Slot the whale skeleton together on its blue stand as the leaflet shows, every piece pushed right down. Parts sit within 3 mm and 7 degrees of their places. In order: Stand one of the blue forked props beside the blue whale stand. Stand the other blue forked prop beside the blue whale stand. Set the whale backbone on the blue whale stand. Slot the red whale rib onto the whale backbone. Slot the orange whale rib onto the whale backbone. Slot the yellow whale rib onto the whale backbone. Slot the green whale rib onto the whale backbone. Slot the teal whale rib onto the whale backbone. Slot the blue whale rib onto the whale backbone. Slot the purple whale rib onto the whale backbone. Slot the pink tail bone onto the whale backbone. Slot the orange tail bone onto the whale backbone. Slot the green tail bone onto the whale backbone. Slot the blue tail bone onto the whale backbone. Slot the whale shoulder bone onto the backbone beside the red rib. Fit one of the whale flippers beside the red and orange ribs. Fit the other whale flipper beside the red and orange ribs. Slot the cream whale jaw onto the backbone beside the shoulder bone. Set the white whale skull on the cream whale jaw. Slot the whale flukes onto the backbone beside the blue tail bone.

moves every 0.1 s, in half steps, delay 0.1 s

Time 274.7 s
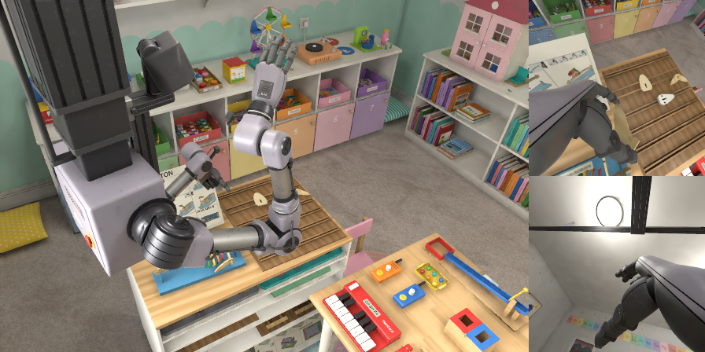C539 R509614507538497593500400496096t515488623i526605624m505606625r484606622l460602603e515717454 L465782575565571472530442424059t516504624i525405626m505456565r488458558l472460552e392764511

R500462500e499462498 L500462500e500460500
R500462500e499462498 L500462500e498460501
R500464500e497464499 L500464500e498460501
R500472500e494472496 L500472500t502493501e497460497
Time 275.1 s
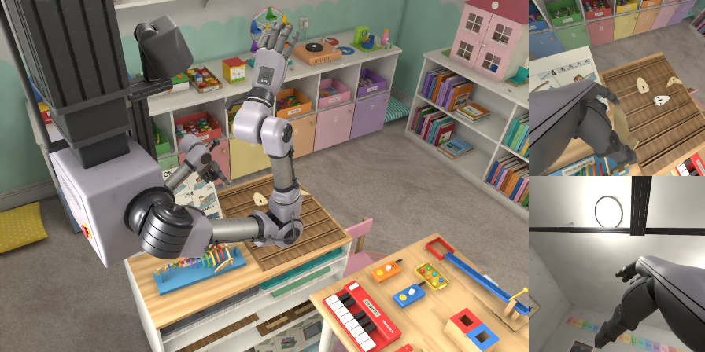C539 R509606507538496593500400496096t515488623i526605624m505606625r484606622l460602603e515709454 L465773575565571472530442424059t514504624i525405626m505456565r488458558l472460552e392756511

R500486500e496486495 L500486500e497476497
hold
R500500500
L500498500
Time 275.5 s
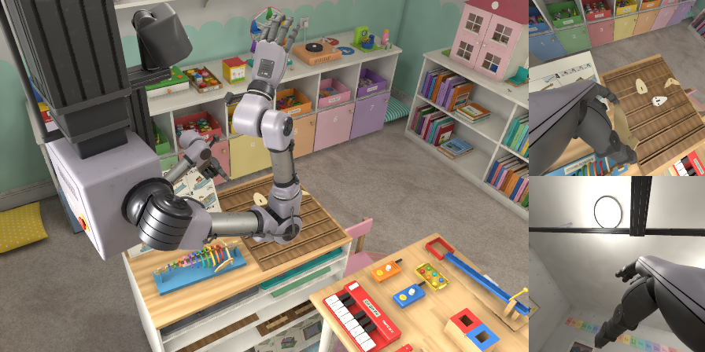C539 R509602507538496593500400496096t515488623i526605624m505606625r484606622l460602603e515705453 L465769575565571472530442424059t515504624i525405626m505456565r488458558l472460552e392750510

hold
hold
L496502495496498499500
L492506488492494496500
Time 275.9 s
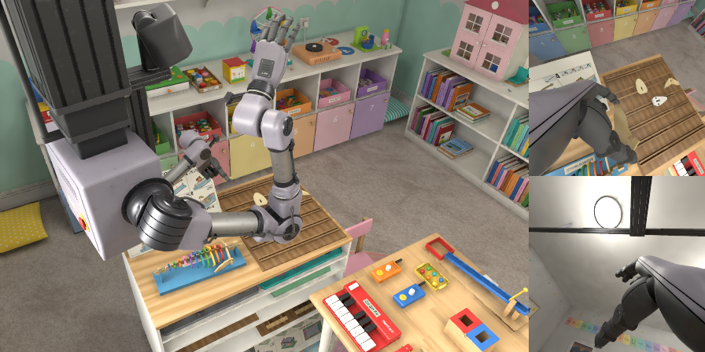C539 R509602507538496593500400496096t515488623i526605624m505606625r484606622l460602603e515705453 L465769575565571472530442425059t515504624i525405626m505456565r488458558l472460552e392750510

L482512478487490494500
L476518470481486494500
L472522465476482491500
L471524461474478490500
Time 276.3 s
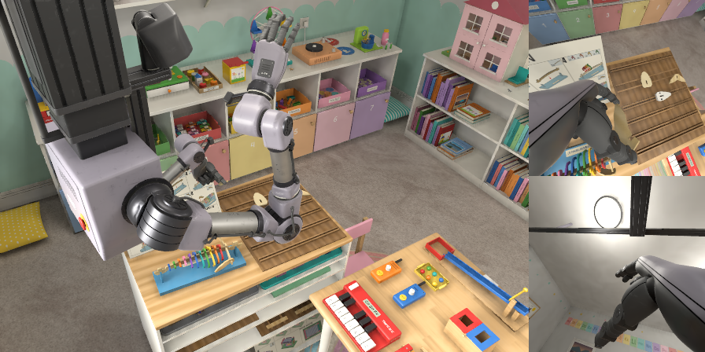C539 R509602507538496593500400496096t515488623i526605624m505606625r484606622l460602603e515705453 L461772570571564470534432435059t515504624i525405626m505456565r488458558l472460552e386751508

L465526457474478490500
L467524458474478490500
L467524458473478488500
L467524456473480488500
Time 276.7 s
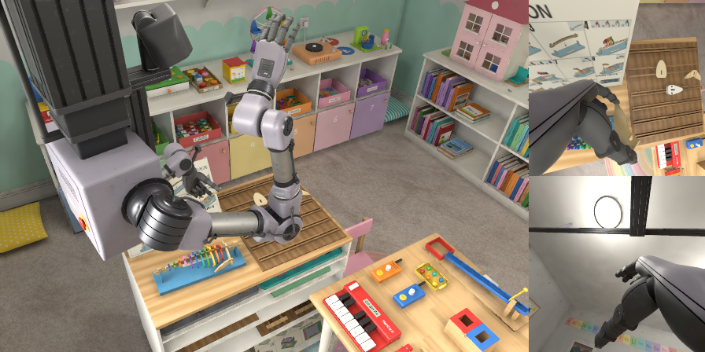C539 R509602507538496593500400496096t515488623i526605624m505606625r484606622l460602603e515705453 L454777560581552472537418457059t516505624i525405626m505456565r488458558l472460552e373751504

L466526454474480490500
L469524455474478490500
L469524457472478490500
L467524456471478488500
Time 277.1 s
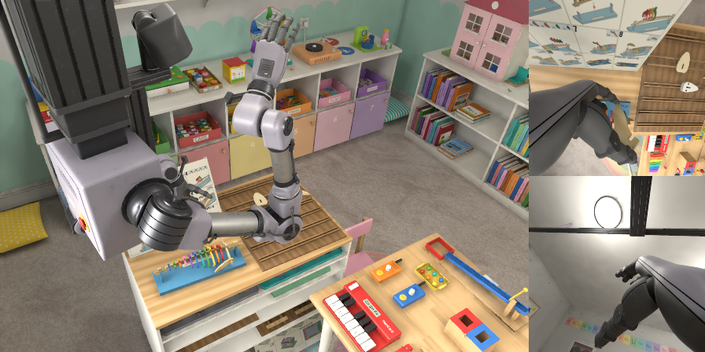C539 R509602507538496593500400496096t515488623i526605624m505606625r484606622l460602603e515705453 L448782551589540476536409481059t516505624i525405626m505456565r488458558l472460552e358749498

L466524454473478488500
L466522454474480490500
L468522454472478490500t500493501
L469522455472478490500
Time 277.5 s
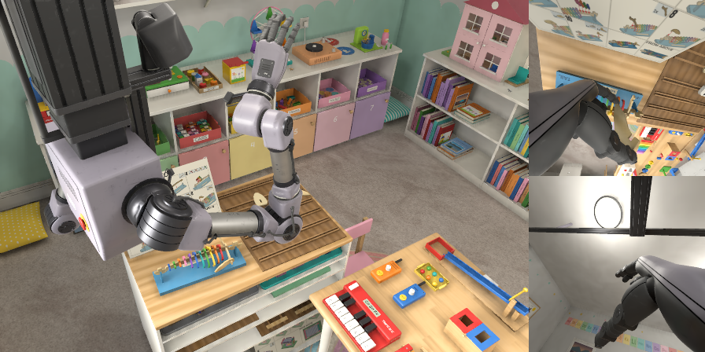C539 R509602507538496593500400496096t515488623i526605624m505606625r484606622l460602603e515705453 L441787541595528485529405506059t516504624i525405626m505456565r488458558l472460552e344743493

L468522454474478490500
L469520455474480492500
L470522453472478492500
L470522453472478490500
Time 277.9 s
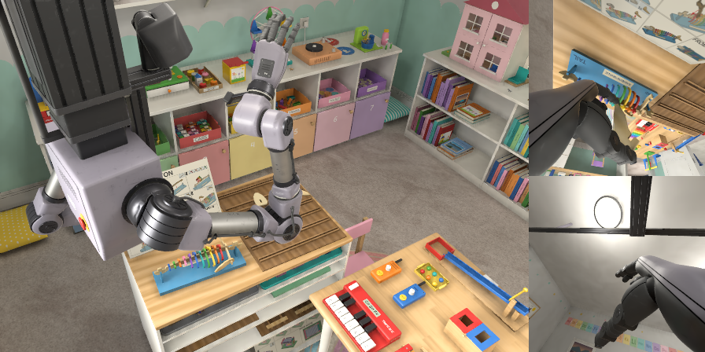C539 R509602507538496593500400496096t515488623i526605624m505606625r484606622l460602603e515705453 L434791532598519497519407530059t515504624i525405626m505456565r488458558l472460552e334737487

L470520453474478490500
L469520455472478492500
L471520455473478494500
L471520455472478492500
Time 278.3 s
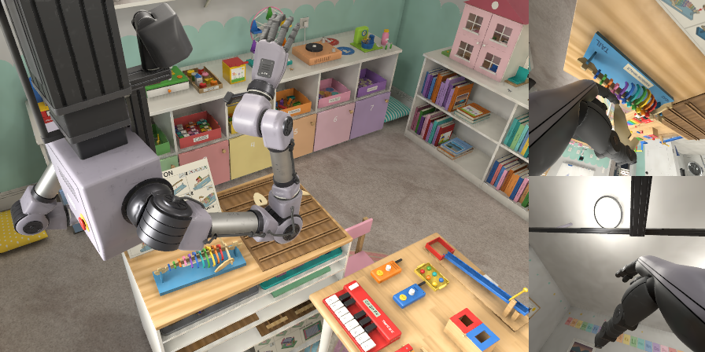C539 R509602507538496593500400496096t515488623i526605624m505606625r484606622l460602603e515705453 L428796522599514511506415552059t515504624i525405626m505456565r488458558l472460552e327731481

L473520454472478492500
L473520456473478494500
L474522452473476494500
L474522454473476494500
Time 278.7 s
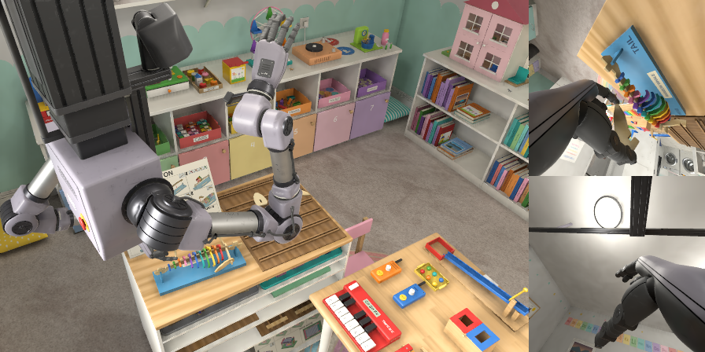C539 R509602507538496593500400496096t515488623i526605624m505606625r484606622l460602603e515705453 L421800512596512526491427568059t515504624i525405626m505456565r488458558l472460552e324725475

L475524456473478494500
L476524457473478494500
L476524459473478494500
L478526459473478496500
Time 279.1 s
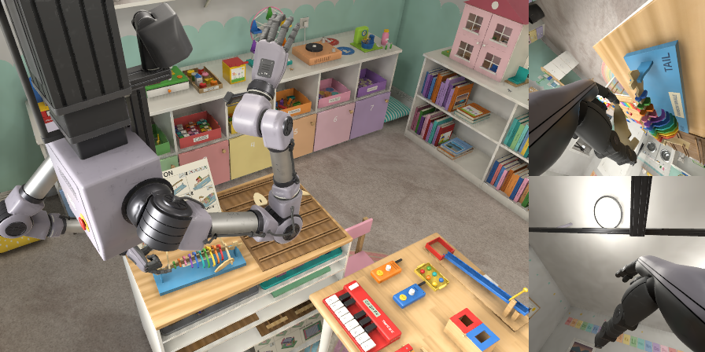C539 R509602507538496593500400496096t515488623i526605624m505606625r484606622l460602603e515705453 L416806503590515540475443578059t515504624i525405626m505456565r488458558l472460552e323722469

L479526461475480495500
L483524466478482497500
L487524479485488499500
L494526489491494499500
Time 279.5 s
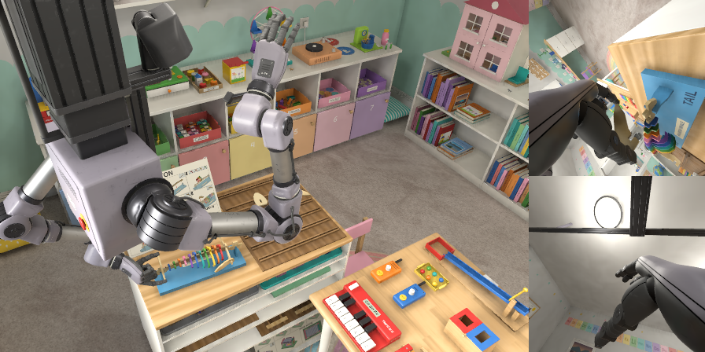C539 R509602507538496593500400496096t515488623i526605624m505606625r484606622l460602603e515705453 L411811496584521550461458582059t515504624i525405626m505456565r488458558l472460552e323721466

L499520498
L500508500
hold
hold
L500504500503502501500
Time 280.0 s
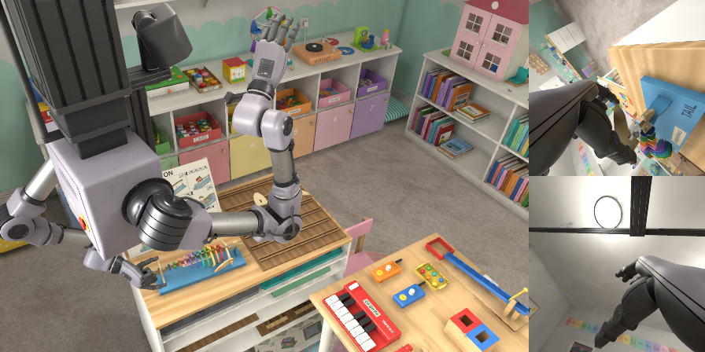C539 R509602507538496593500400496096t515488623i526605624m505606625r484606622l460602603e515705453 L411815495583521551459461582059t515504624i525405626m505456565r488458558l472460552e325723467

L500510500505502503500
L502516499
L503520501
L501520502
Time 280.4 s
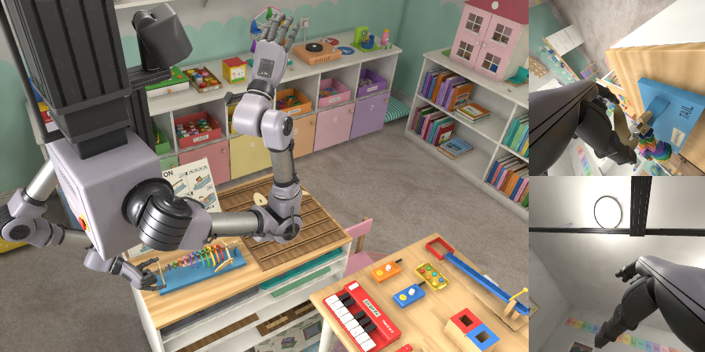C539 R509602507538496593500400496096t515488623i526605624m505606625r484606622l460602603e515705453 L411816495583521551460458582059t515504624i525405626m505456565r488458558l472460552e326724467

L498516501
L500514500
L500514500
hold
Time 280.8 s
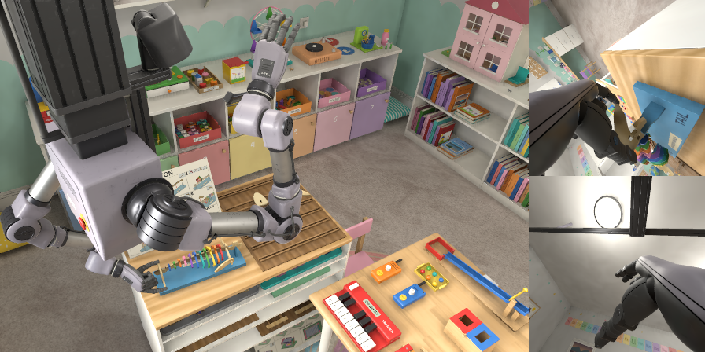C539 R509602507538496593500400496096t515488623i526605624m505606625r484606622l460602603e515705453 L411820495583521551460458582059t515504624i525405626m505456565r488458558l472460552e328726469

hold
hold
Lt501497501i500504501
Lt499500500i500501500
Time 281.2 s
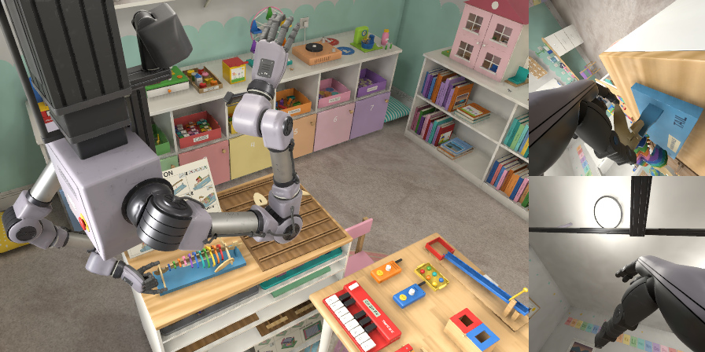C539 R509602507538496593500400496096t515488623i526605624m505606625r484606622l460602603e515705453 L411821495583521551460458582059t515505624i525405626m505456565r488458558l472460552e328727469

Lt500501500i500499500
Li500499500
Lt500501500i500499500
Li500499500
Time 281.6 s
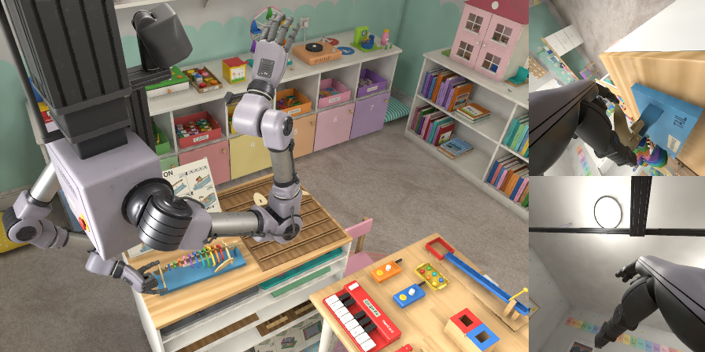C539 R509602507538496593500400496096t515488623i526605624m505606625r484606622l460602603e515705453 L411821495583521551460458582062t514507624i525403626m505456565r488458558l472460552e328727469

Lt500504500i500495500
Lt501506499i501492499m500501504r500501504l500501504
Lm500500506r500501505
Lm500501507r500501506l500501505
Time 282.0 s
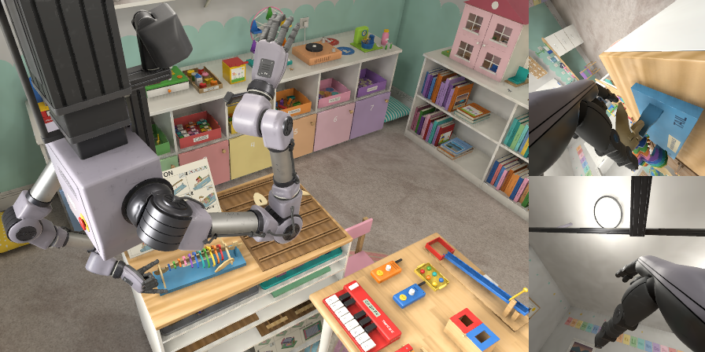C539 R509602507538496593500400496096t515488623i526605624m505606625r484606622l460602603e515705453 L411821495583521551460458582070t515512623i526396625m505456567r488459560l473461554e328727469

Lm500500505r500501504l500501504
Lt500499500m500500503r500501503
L495500497m500500502l500501502
L484496490m500500501r500500501l500500501
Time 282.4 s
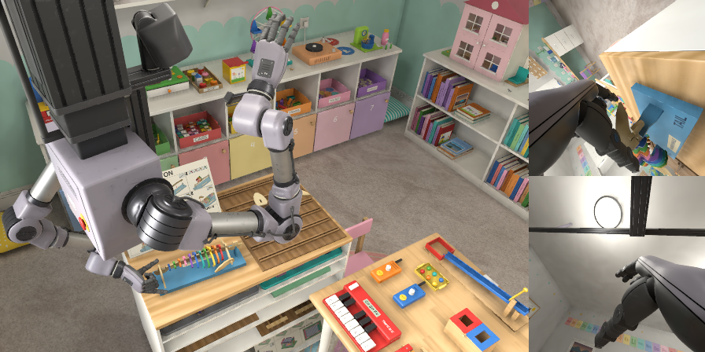C539 R509602507538496593500400496096t515488623i526605624m505606625r484606622l460602603e515705453 L411821495583521551460458582071t515512623i526395625m505457573r489460565l473462558e328727469

L476488485
L470478480
L476462485
L487442494
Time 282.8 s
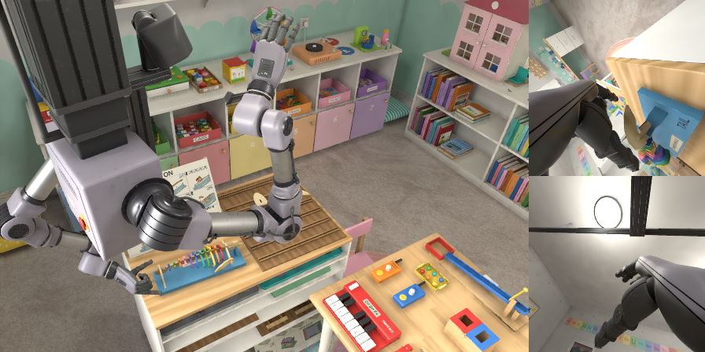C539 R509602507538496593500400496096t515488623i526605624m505606625r484606622l460602603e515705453 L406818492583521551460458582071t515512623i526395625m505457574r489460566l473462559e325723468

L501434502
L508440506499500498500
L505454503
L497468497
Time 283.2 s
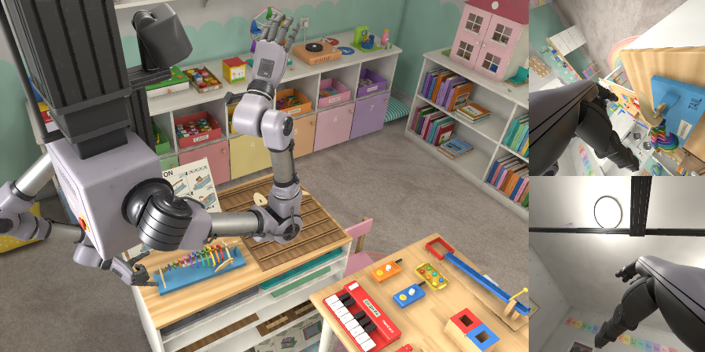C539 R509602507538496593500400496096t515488623i526605624m505606625r484606622l460602603e515705453 L406805492584521551461459582071t515512623i526395625m505457574r489460566l473462559e318714465

L494480496
hold
hold
hold
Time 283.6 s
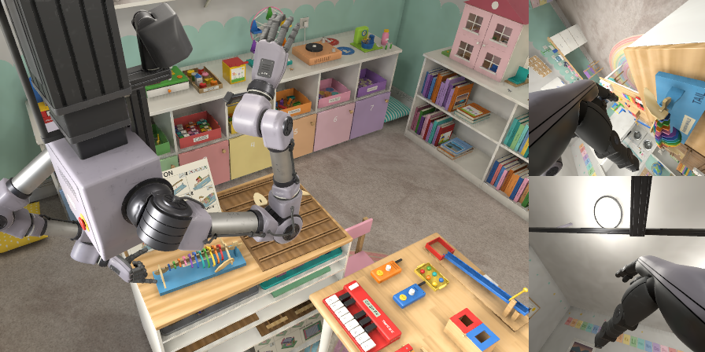C539 R509602507538496593500400496096t515488623i526605624m505606625r484606622l460602603e515705453 L405801491583521551460459582071t515512623i526395625m505457574r489460566l473462559e316710464

hold
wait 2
B500497501
B501490505
L501500497 B503481509
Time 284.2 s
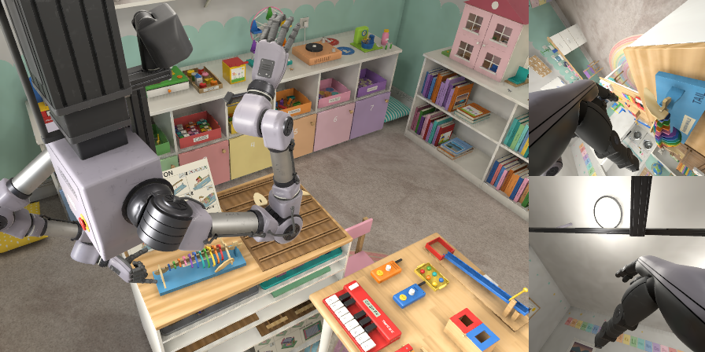C539 R510602506537496593500400496096t515488623i526605624m505606625r484606622l460602603e515705453 L405801491583521551460459582071t515512623i526395625m505457574r489460566l473462559e316710463

B504473513
B505465516
B507458520
B508452523
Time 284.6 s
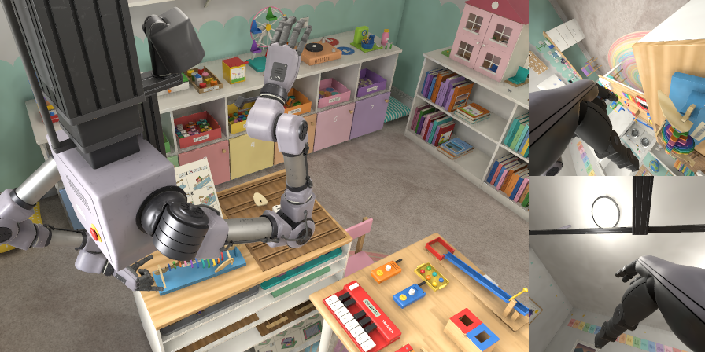C539 R517602502533496594500400496096t515488623i526605624m505606625r484606622l460602603e523705449 L413801482581521555457459580071t515512623i526395625m505457574r489460566l473462559e324710452

B509445526
B510441528
B511437530
B511434532
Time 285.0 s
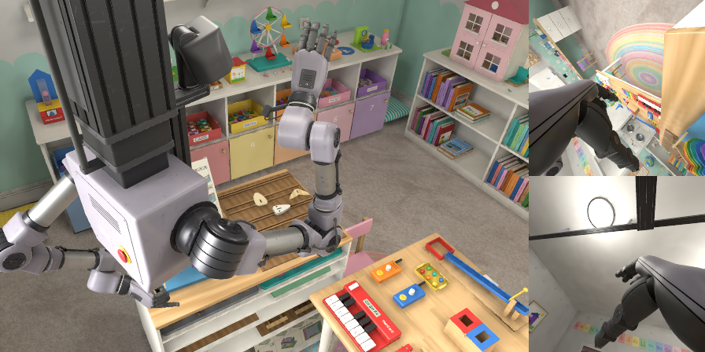C539 R531602494526496597500400496096t515488623i526605624m505606625r484606622l460602603e540705443 L429801466576521561450459576071t515512623i526395625m505457574r489460566l473462559e342710431

B511433532
L498500501501500502500 B512432533
B512432533
B512432533
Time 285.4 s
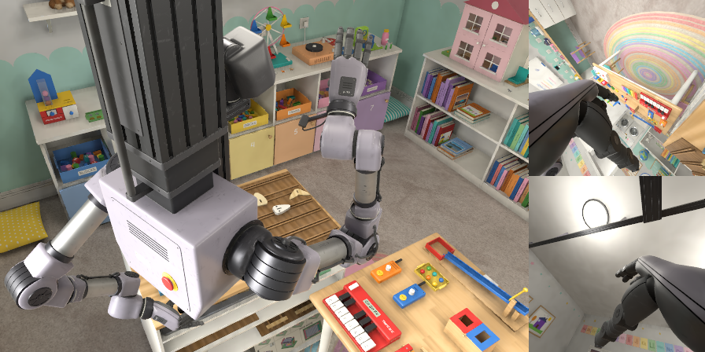C539 R549602487516496599501400496096t515488623i526605624m505606625r484606622l460602603e563705436 L450801448570521568443459571071t515512623i526395625m505457574r489460566l473462559e367710404

B511433532
B510438530
B510443528
B509448525
